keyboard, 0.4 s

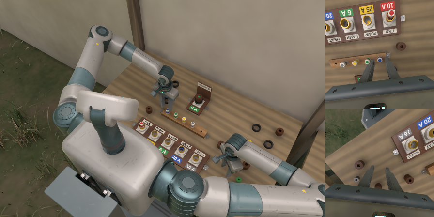R 247 1217 488, 0 100 0, -28 0 96, 44. L -31 1205 852, 0 100 -1, -83 0 56, 39. Base. Camera 1292, -4 82 57, 100 4 0

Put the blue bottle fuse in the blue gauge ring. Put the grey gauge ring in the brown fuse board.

R> d82 f8 s52 L> d1 f5
